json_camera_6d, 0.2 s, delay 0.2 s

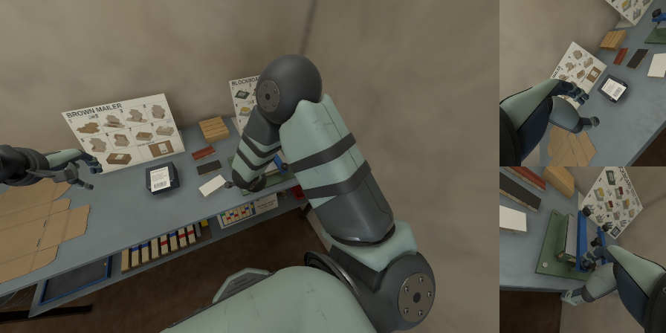R 16 70 675, -1 61 79, 17 -78 60, 65, tips 13 1 104, 20 78 106, 6 78 105, -8 34 56. L -390 28 412, 0 60 80, 23 78 -58, 36, tips 12 -15 104, 20 -63 105, 6 -63 105, -8 -34 55. Base. Head -23 53. Camera 694, 0 -61 -80
{"right": {"position": [0.016, 0.070, 0.675], "rotation": [-0.985, -0.139, 0.099, 0.171, -0.778, 0.604], "gripper": 0.065, "thumb": [0.013, 0.001, 0.104], "index": [0.020, 0.078, 0.106], "middle": [0.006, 0.078, 0.105], "ring": [-0.008, 0.034, 0.056]}, "left": {"position": [-0.390, 0.028, 0.412], "rotation": [0.974, -0.181, 0.139, 0.228, 0.779, -0.584], "gripper": 0.036, "thumb": [0.012, -0.015, 0.104], "index": [0.020, -0.063, 0.105], "middle": [0.006, -0.063, 0.105], "ring": [-0.008, -0.034, 0.055]}, "base": [0.000, 0.000, 0.000], "head": [-0.398, 0.919]}

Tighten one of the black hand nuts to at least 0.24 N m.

{"right": {"position": [0.016, 0.060, 0.664], "rotation": [-0.993, -0.098, 0.070, 0.120, -0.784, 0.609], "gripper": 0.065, "thumb": [0.012, 0.000, 0.104], "index": [0.020, 0.078, 0.105], "middle": [0.005, 0.078, 0.105], "ring": [-0.008, 0.034, 0.056]}, "left": {"position": [-0.391, 0.028, 0.412], "rotation": [0.974, -0.181, 0.139, 0.228, 0.778, -0.585], "gripper": 0.035, "thumb": [0.012, -0.015, 0.104], "index": [0.020, -0.063, 0.105], "middle": [0.006, -0.064, 0.105], "ring": [-0.008, -0.034, 0.055]}, "base": [0.000, 0.000, 0.000], "head": [-0.398, 0.919]}
